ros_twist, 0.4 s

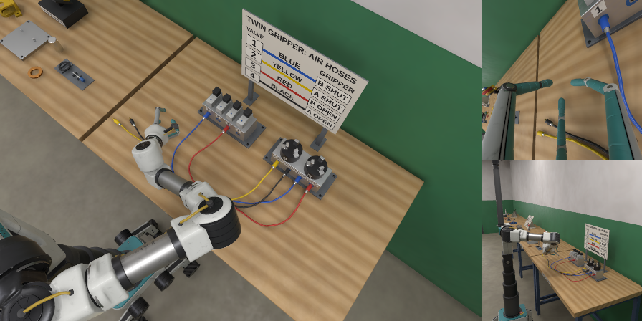R 578 156 955, 58 55 -60, -42 -42 -80, 44, tips 0 -29 199, 25 14 199, -25 14 199. Camera 319 -464 1998, 29 25 -92, 67 -74 1

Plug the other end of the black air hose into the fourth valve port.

twist: {linear: {x: -0.112, y: 0.138, z: -0.026}, angular: {x: -0.03, y: 0.02, z: 0.81}}
gripper: {position: 0.044}
thumb: {thumb_x: 0.000, thumb_y: 0.000, thumb_z: 0.000}
index: {index_x: 0.000, index_y: 0.000, index_z: 0.000}
middle: {middle_x: 0.000, middle_y: 0.000, middle_z: 0.000}
